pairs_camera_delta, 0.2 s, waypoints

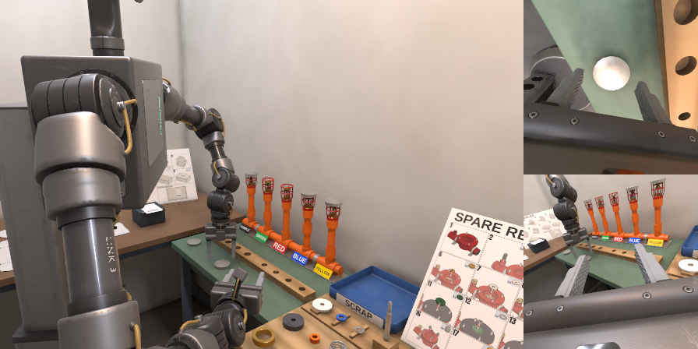R -38 255 931, 19 -25 95, 98 5 -18, 66. L -149 297 1369, -1 97 26, 100 -2 9, 76. Base. Camera 668, 1 -97 -25

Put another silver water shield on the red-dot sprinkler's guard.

R: position x=+0 y=+0 z=+0 rotation rx=+0.0 ry=+0.1 rz=+0.0 | L: position x=+1 y=+2 z=+0 | base forward=+0 left=+0 turn_left=+0.0
